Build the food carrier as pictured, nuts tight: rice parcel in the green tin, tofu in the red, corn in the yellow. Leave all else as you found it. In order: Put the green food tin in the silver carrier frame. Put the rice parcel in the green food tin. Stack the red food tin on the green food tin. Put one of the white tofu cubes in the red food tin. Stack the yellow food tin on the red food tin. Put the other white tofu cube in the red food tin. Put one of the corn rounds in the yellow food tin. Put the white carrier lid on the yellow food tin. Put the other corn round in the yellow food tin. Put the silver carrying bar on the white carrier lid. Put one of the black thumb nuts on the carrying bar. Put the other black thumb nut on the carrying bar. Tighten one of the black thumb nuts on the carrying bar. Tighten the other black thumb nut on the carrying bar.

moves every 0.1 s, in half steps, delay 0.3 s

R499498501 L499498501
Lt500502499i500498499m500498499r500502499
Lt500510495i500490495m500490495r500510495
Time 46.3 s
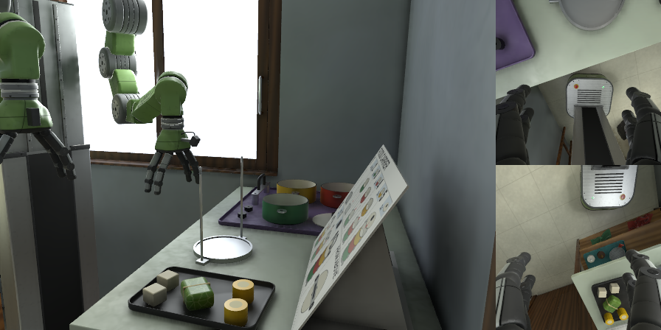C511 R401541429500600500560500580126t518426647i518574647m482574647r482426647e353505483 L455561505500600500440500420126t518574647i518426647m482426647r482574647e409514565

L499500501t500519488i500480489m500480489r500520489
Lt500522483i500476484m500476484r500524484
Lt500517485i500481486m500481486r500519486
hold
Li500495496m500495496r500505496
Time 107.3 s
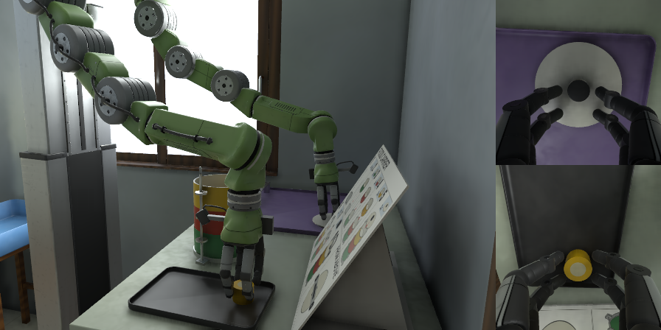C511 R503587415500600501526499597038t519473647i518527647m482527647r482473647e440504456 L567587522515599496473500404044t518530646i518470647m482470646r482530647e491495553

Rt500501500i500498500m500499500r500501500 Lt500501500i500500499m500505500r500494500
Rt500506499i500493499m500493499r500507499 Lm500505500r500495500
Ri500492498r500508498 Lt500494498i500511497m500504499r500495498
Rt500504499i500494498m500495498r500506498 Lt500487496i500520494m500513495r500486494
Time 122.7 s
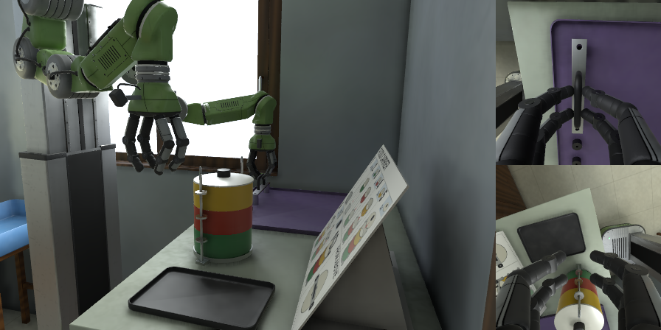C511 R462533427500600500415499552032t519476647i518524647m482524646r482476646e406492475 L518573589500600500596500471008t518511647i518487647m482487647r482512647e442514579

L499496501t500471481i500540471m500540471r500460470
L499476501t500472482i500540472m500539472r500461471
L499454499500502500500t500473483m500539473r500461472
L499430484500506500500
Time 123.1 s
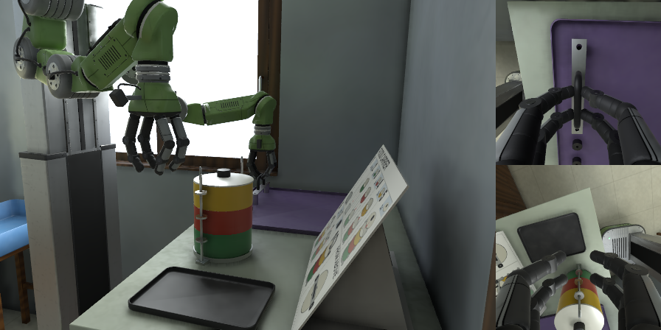C511 R462533427500600500415499552032t519476647i518524647m482524646r482476646e406492475 L518573589500600500596500471004t518509646i518489646m482489646r482509646e441514579

L501416463500508500500
L503426442500508500500
L506446424499506501500
L506460412499506501500
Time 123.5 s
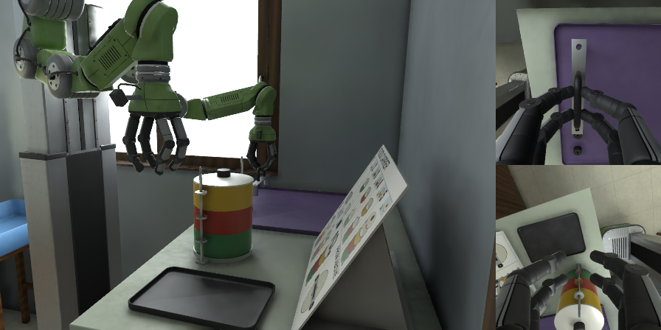C511 R462533427500600500415499552032t519476647i518524647m482524646r482476646e406492475 L518565588500600500595500470004t518509645i518489646m482489646r482509646e442511579

L508460405500506500500
L508458391500508500500
L509452377497510500500
L509446366497510500500
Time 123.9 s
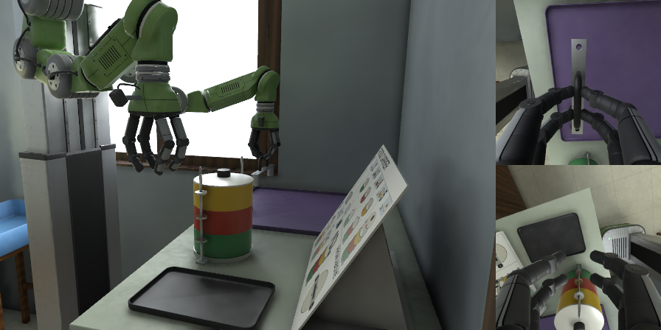C511 R462533427500600500415499552032t519476647i518524647m482524646r482476646e406492475 L519553574500600500594500465004t518509645i518489646m482489646r482509646e444507577

L511444359499510501500
L511442353500510500500
L511444353497510500500
L509442355497510500500
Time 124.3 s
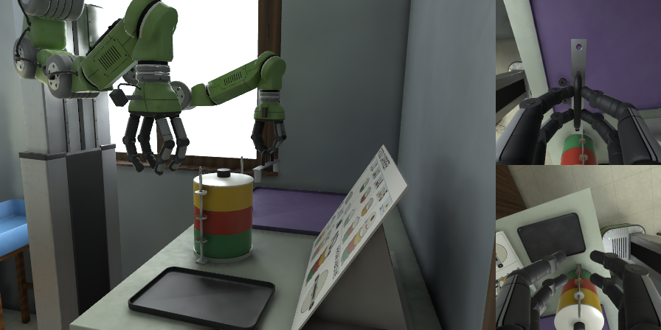C511 R462533427500600500415499552032t519476647i518524647m482524646r482476646e406492475 L522542545500600501591500458004t518509645i518489646m482489646r482509646e451503571

L506442357497510500500
L494442358499510499500
L475444359497508500500
L448446368
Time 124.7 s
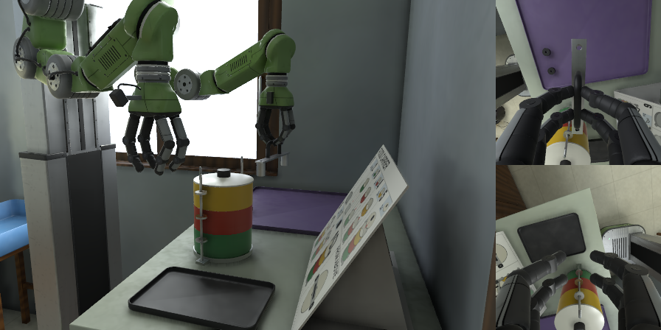C511 R462533427500600500415499552032t519476647i518524647m482524646r482476646e406492475 L524533519500600501588501453004t518509645i518489646m482489646r482509646e462494558

L425450378
L409456391
L406460407
L408472451
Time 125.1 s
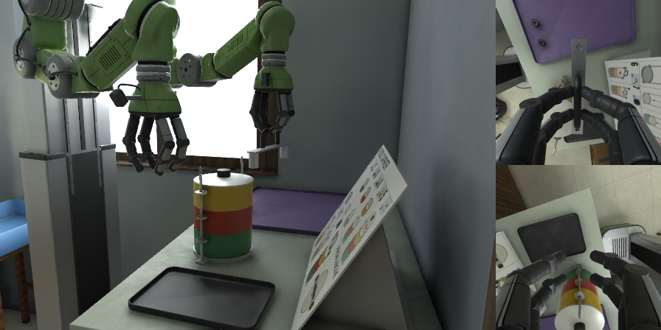C511 R462533427499600500415499552032t519476647i518524647m482524646r482476646e406492475 L518521486499600501585501448004t518509645i518489646m482489646r482509646e468484541

L417486493
L436504519
L457510524
L478510518
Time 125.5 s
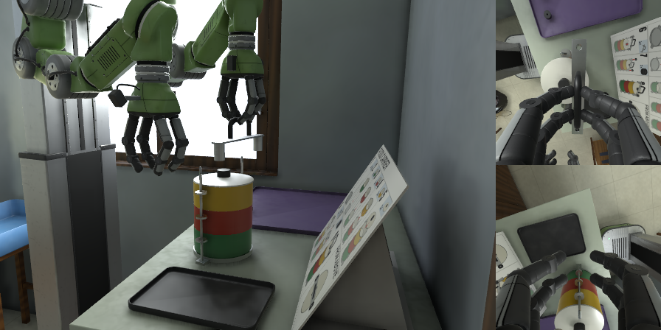C511 R462533426500600500415499552032t519476647i518524647m482524646r482476646e406492475 L501514470500600500585500448004t518509645i518489646m482489646r482509646e461479531

hold
hold
hold
hold
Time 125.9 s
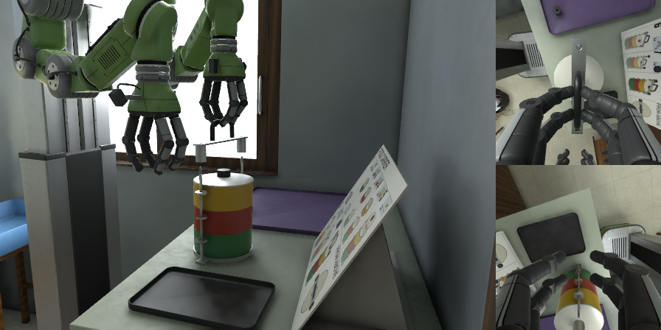C511 R462533427500600500415499552032t519476647i518524647m482524646r482476646e406492475 L491516474500600500586500448004t518509645i518489646m482489646r482509646e455481536

hold
L498498507
L498498507
hold
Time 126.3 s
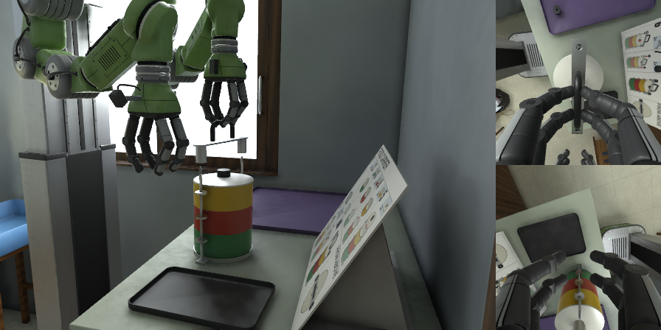C511 R462533426500600501415499552032t519476647i518524647m482524646r482476646e406492475 L491516473500600500585500448004t518509645i518489646m482489646r482509646e455481536

hold
hold
L500498503501502499500
L501500501503504500500
L500502500503504503500
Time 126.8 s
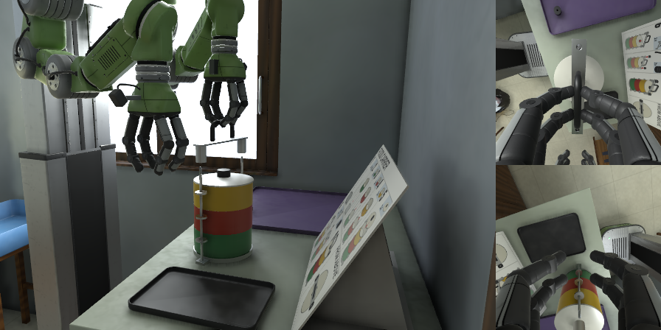C511 R462533427500600500415499552032t519476647i518524647m482524646r482476646e406492475 L491516474500600500585500448004t518509645i518489646m482489646r482509646e455481536

L499506501e504494496
L500508503e501498499
L498508504e500500500
L498510504e500504500
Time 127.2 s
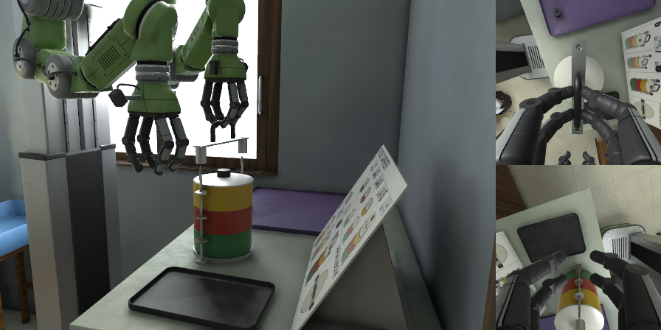C511 R462533427500600500415499552032t519476647i518524647m482524646r482476646e406492475 L491516473499600502584502446004t518509645i518489646m482489646r482509646e455480535

L498508504e500502500
L498508504e500502500
L500508503e500502500
L499510501e500502500
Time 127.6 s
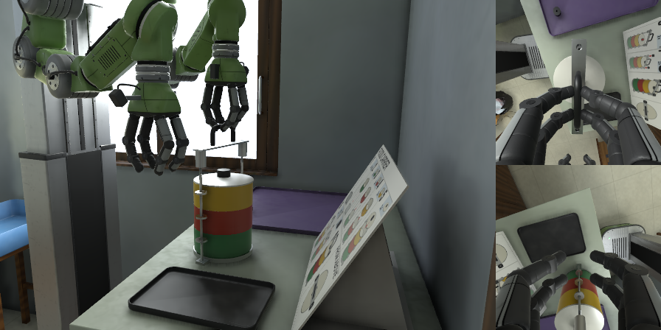C511 R462533427500600500415499552032t519476647i518524647m482524646r482476646e406492475 L491519473499600502584502446004t518509645i518489646m482489646r482509646e455480536

L497508503e500500500
Re501502499 L498508504e499498501
L498508504e500500500
L498506504
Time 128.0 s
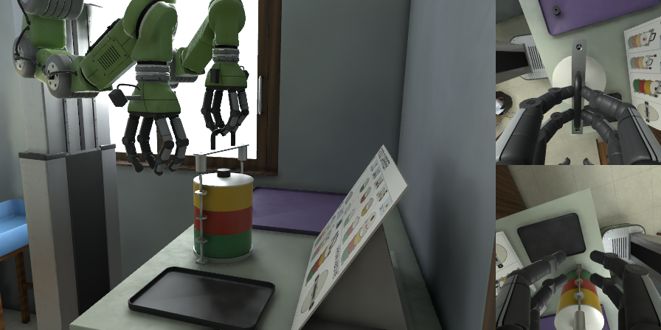C511 R462533427500600500415499552032t519476647i518524647m482524646r482476646e406492475 L491521473498600502584502446004t518509645i518489646m482489646r482509646e455481536

hold
hold
hold
L499510501
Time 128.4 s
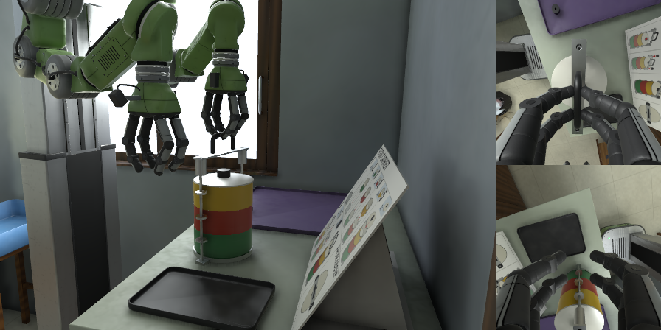C511 R462533427500600500415499552032t519476647i518524647m482524646r482476646e406492475 L491523473499600502584502446004t518509645i518489646m482489646r482509646e455481537

L499522501
L497530503
L498530504
L498526504500500500500
L500522503
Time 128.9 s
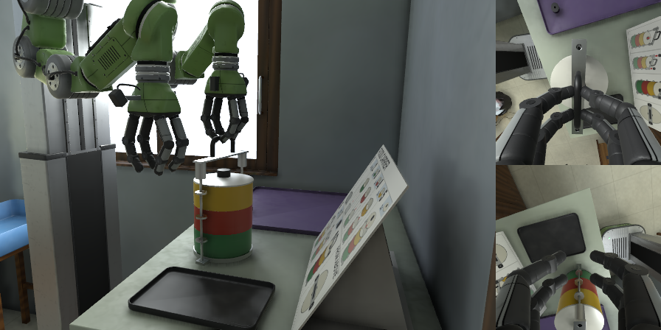C511 R462533427500600500415499552032t519476647i518524647m482524646r482476646e406492475 L491526473498600502584502446004t518509645i518489646m482489646r482509646e455483537

hold
hold
L498498504
L498498504
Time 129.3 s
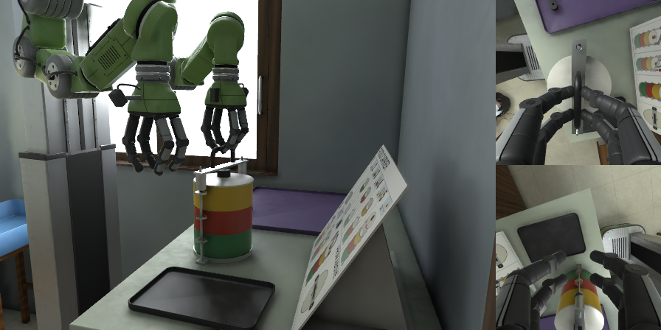C511 R462533427500600500415499552032t519476647i518524647m482524646r482476646e406492475 L491531473498600502584503446004t518509645i518489646m482489646r482509646e454487537

L498498504t500480489i500532480m500532481r500469482
Lt500493497i500512495m500512495r500489495
Lt500501500i500499500m500499500r500501500
Lt500501500
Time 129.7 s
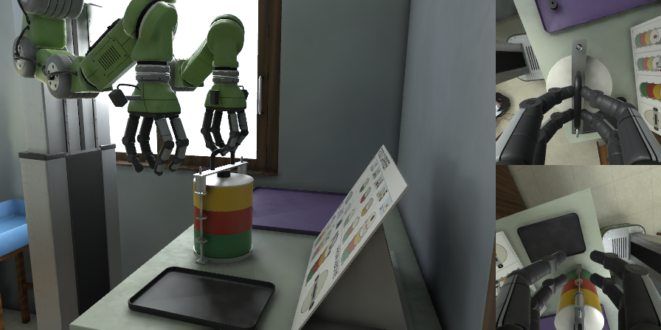C511 R462533427500600500415499552032t519476647i518524647m482524646r482476646e406492475 L491532473498600502584502446004t518509645i518489646m482489646r482509646e454487537

Lt500501500i500499500m500499500r500501500
Lt500501499i500499499m500499499r500501499
Lt500505500i500495500m500495500r500506500
Lt500508500i500492500m500492500r500509500
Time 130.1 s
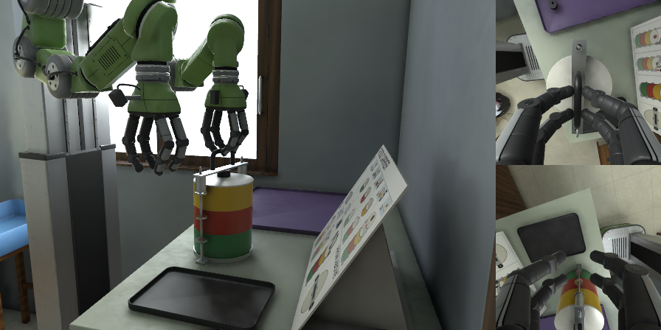C511 R462533427500600500415499552032t519476647i518524647m482524646r482476646e406492475 L491532473498600502584502446009t518511646i518486646m482486646r482511647e454487537

Li500495500m500494500r500507500
Li500498500m500498500
L500496503r500501500
L501476504
L504454507500496500500t500504500i500496500m500496500r500504500
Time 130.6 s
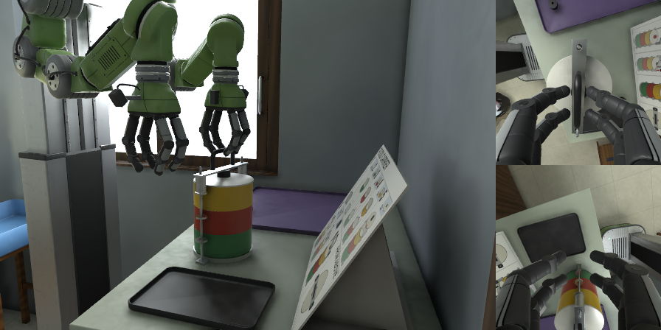C511 R462533427500600500415499552032t519476647i518524647m482524646r482476646e406492475 L491532473498600502584502446022t518519646i518480646m482480646r482519646e454487537

Re501502499 L515456522500484500500t500508500i500492500m500492500r500508500e507466507
Re501504499 L530474538501466499500e509478519
L554490564500442497500
L572500586500424497500
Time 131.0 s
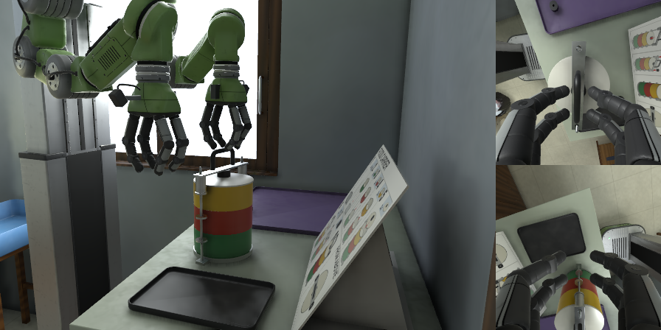C511 R462533427500600500415499552032t519476647i518524647m482524646r482476646e406492475 L492528474498600502585502447025t518521646i518480646m482480646r482520646e455485537

L581506599499412499500
L580512600499410499500
L562526596500410497500
L538542590501408499500
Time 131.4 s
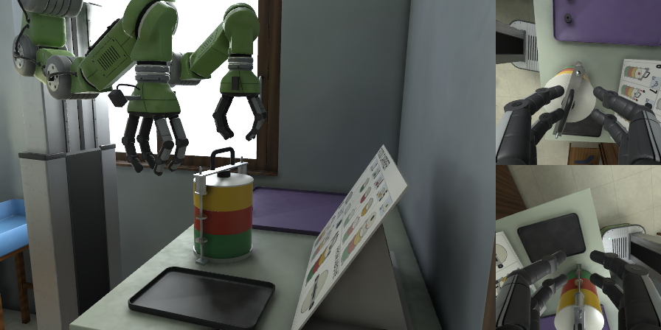C511 R462533427500600501415499552032t519476647i518524647m482524646r482476646e406492475 L502524485499600501598501482039t518528646i518472646m482472646r482528646e457484543

L510568584501408499500
L489586582501410499500
L475598578500410500500
L470600577500410500500
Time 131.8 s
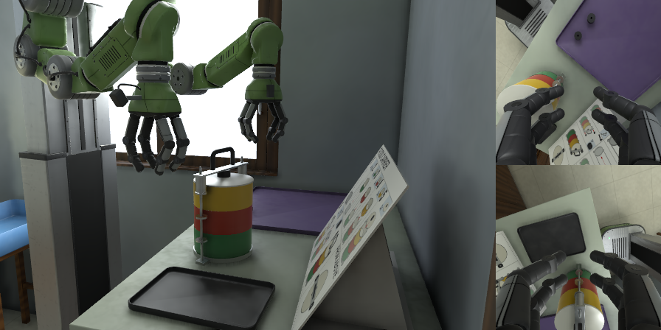C511 R462533427500600500415499552032t519476647i518524647m482524646r482476646e406492475 L515530505499600500589500545039t518528646i518472646m482472646r482528646e460492553

L472600573500412500500
L474596563500418500500
L476592547501442501500
L479586530503468500500
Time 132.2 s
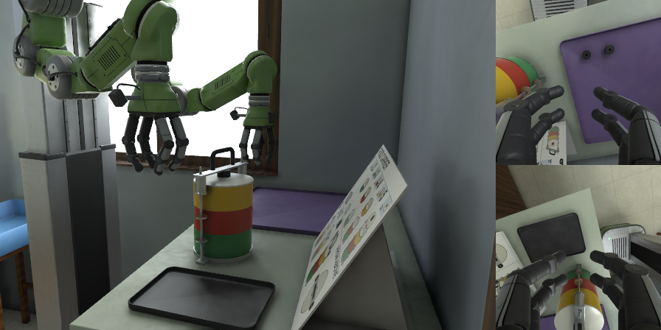C511 R462533427500600500415499552032t519476647i518524647m482524646r482476646e406492475 L511549521500600500544500590039t518528646i518472646m482472646r482528646e451509563

L484576518501486499500
L487564509
L491538505
hold
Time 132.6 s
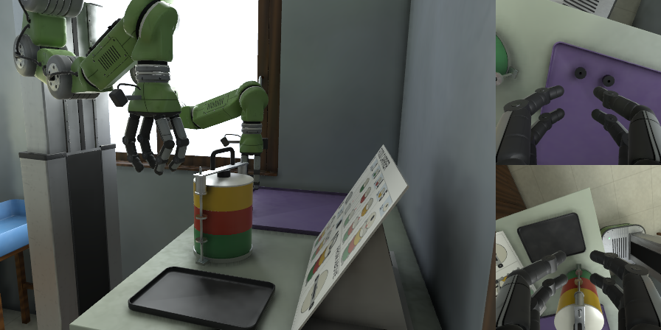C511 R462533427500600500415499552032t519476647i518524647m482524646r482476646e406492475 L507568531499600500503500600039t518528646i518472646m482472646r482528646e443519571

hold
hold
hold
hold
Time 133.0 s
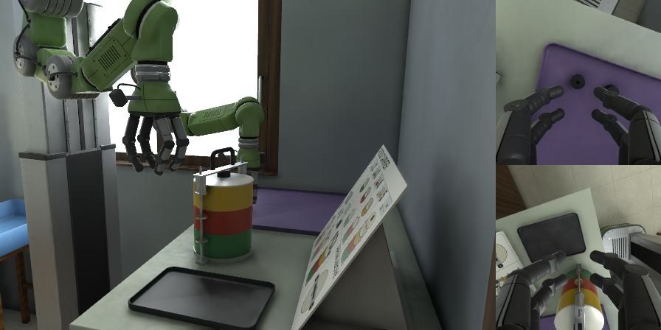C511 R462533427500600500415499552032t519476647i518524647m482524646r482476646e406492475 L505577532500600500500500600039t518528646i518472646m482472646r482528646e440522572

L499500499
hold
L499498499
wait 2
L500518500
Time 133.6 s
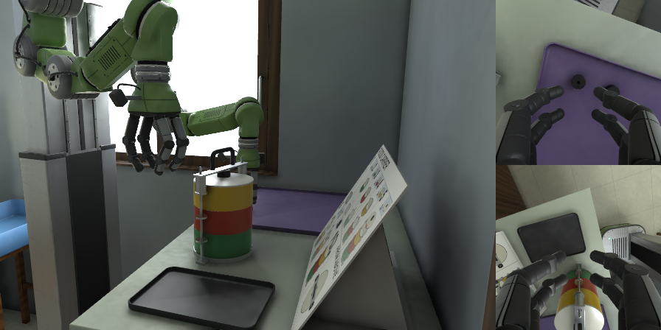C511 R462533427500600500415499552032t519476647i518524647m482524646r482476646e406492475 L505577532500600500500500600039t518528646i518472646m482472646r482528646e440522572

L500538500
L500550500500502500500
L500550500
L500540500
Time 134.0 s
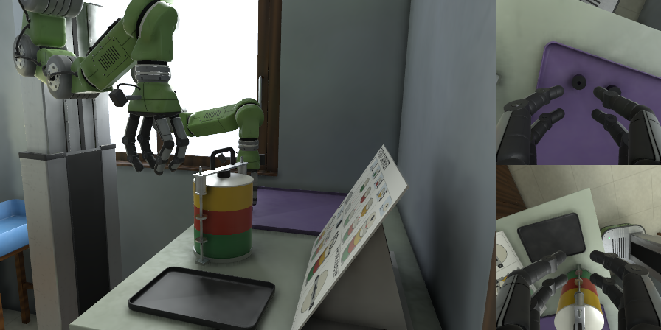C511 R462533427500600500415499552032t519476647i518524647m482524646r482476646e406492475 L505580531500600500500500600039t518528646i518472646m482472646r482528646e440522572

L499528501t500498500i500502500m500502500r500498500
L499512501t500493500i500508500m500507500r500492500
L499504501499498499500t500489500i500511500m500511500r500489500
Lt500489500i500511500m500511500r500489500
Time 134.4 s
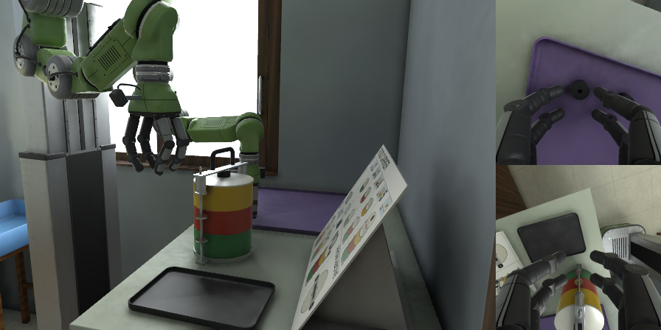C511 R462533427500600500415499552032t519476647i518524647m482524646r482476646e406492475 L506589531500600501501499600039t518528646i518472646m482472646r482528646e440523572

Lt500495500i500504500m500505500r500496500
Lt500499499i500505498m500502499r500497499
Lt500496497i500511495m500505497r500494496
Lt500493497i500513495m500508496r500491496
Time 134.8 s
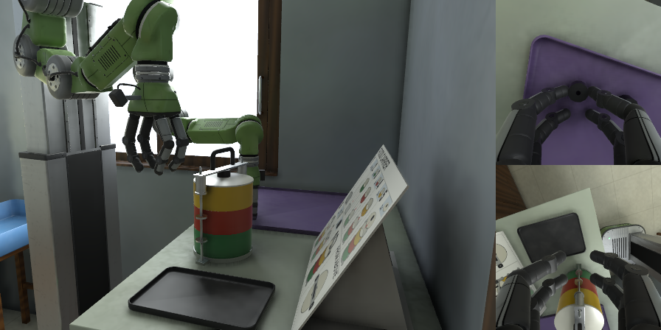C511 R462533427500600500415499552032t519476647i518524647m482524646r482476646e406492475 L506590531500600500500500600023t518519647i518479647m482483646r482517646e440523572

L499496501500502500500t500492497i500511496r500493497
L499476501t500489497i500512497m500506499r500494499
L500452500500502500500
L506420486500510500500t500490497i500513496m500502500r500498500
